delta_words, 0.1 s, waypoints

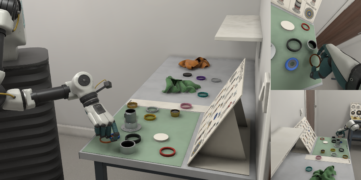R -123 569 1038, 0 100 0, 67 0 -74, 30, tips 16 17 108, 16 79 108, 6 45 64, -10 42 57, -22 41 51. Base. Camera 604, -1 34 94, 100 3 0

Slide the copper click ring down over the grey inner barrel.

R right 13 up 45 away 54 ccw 17 close 15t500511497i502487496m500500500r500500500l500500500 B500501500
